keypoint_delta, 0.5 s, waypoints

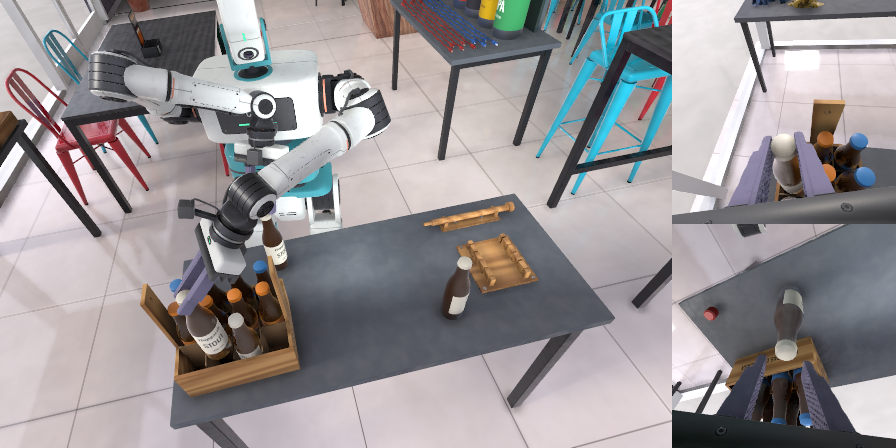R -242 685 718, -13 91 -40, 95 0 -32, 48. L -330 603 387, -63 72 -30, -43 0 90, 29. Base. Camera 936, -5 73 68, 100 7 0

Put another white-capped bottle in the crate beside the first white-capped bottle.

R500537501 L502566500511497474486497525 B500500500
